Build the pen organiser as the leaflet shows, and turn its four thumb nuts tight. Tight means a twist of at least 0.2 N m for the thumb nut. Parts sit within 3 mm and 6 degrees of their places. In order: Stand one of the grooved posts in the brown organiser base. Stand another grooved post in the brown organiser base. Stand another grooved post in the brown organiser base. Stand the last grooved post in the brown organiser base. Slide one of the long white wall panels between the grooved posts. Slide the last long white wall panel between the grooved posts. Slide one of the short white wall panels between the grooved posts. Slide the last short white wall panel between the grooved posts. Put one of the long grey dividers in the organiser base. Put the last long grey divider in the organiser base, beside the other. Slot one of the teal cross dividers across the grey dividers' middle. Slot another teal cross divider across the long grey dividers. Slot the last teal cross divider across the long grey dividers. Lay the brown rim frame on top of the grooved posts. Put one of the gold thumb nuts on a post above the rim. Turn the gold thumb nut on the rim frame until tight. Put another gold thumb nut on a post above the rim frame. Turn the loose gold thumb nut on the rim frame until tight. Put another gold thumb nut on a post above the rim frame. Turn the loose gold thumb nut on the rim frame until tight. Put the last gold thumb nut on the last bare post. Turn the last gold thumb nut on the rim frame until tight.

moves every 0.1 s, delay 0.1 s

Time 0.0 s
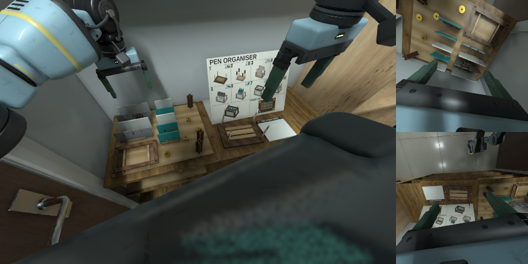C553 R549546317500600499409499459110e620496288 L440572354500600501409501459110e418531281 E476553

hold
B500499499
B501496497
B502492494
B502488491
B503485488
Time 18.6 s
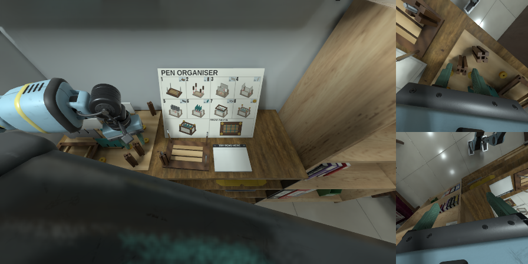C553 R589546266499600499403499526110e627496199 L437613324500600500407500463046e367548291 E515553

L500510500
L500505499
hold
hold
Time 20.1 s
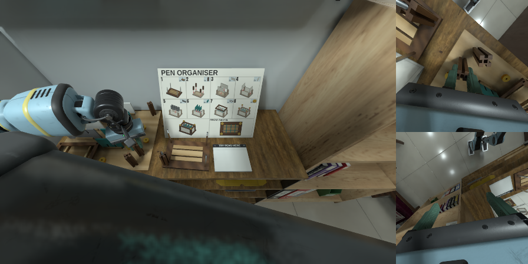C553 R589546266499600499403499526110e627496199 L437616323500600500407500463022e368549291 E515553

L500461501
L501453500
L505452499
L520462496500504500500
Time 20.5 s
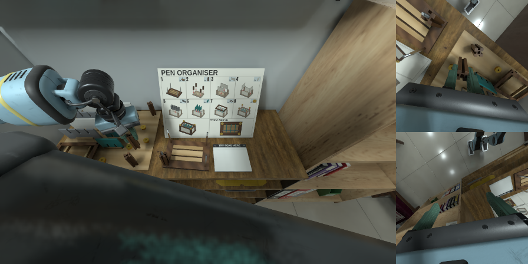C553 R589546266499600499403499526110e627496199 L437600324500600500407500463022e367545291 E515553

L537476492500508500500e525494531
L548489490500509501500e535496539
L552497489500510500500
L552500489499510499500
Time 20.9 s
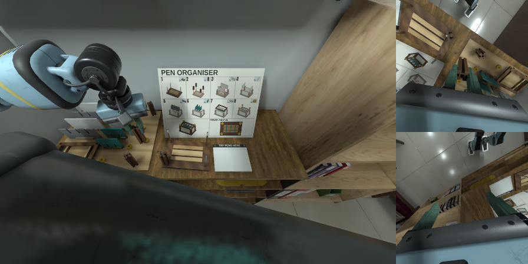C553 R589546266499600499403500526110e627496199 L451588320500600501404500472022e377542303 E515553

L551500489499510499500
L551499488500510500500
L552499488501510500500e552498526
L552500489501510499500e553497521
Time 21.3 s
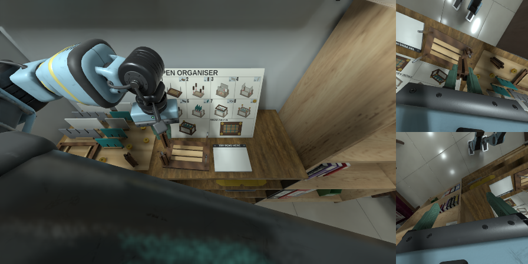C553 R589546266499600499403500526110e627496200 L474588315500600500401500487022e398544318 E515553

L551499489500510499500e553498517
L548500489500509499500e551499512
L543500491500508499500
L530501493500506500500
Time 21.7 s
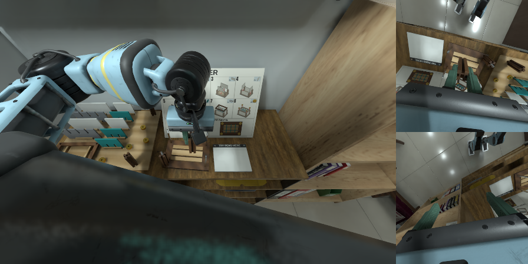C553 R589546266499600499403500526110e627496199 L496587310500600500400500502022e421543325 E515553

L517503496500503500500
L507502499
hold
hold
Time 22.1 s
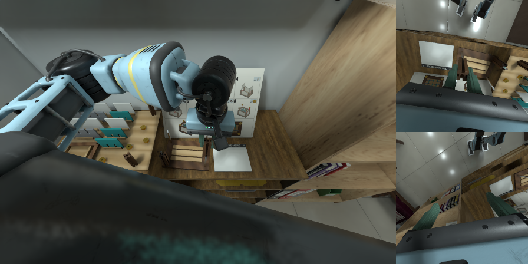C553 R589546266499600499403499526110e627496199 L506588308500600500400500508022e431543327 E515553

L500501500
hold
hold
hold
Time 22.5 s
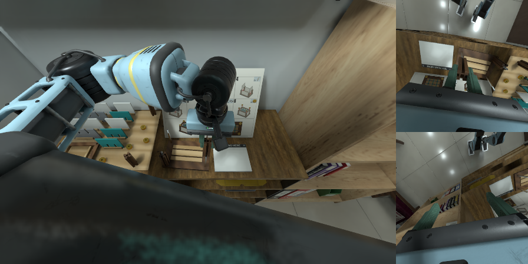C553 R589546266499600499403499526110e627496199 L506588308500600500400500508022e431543326 E515553

L500503500
L500507500
L500508499
L500506500500501500500
L500503500
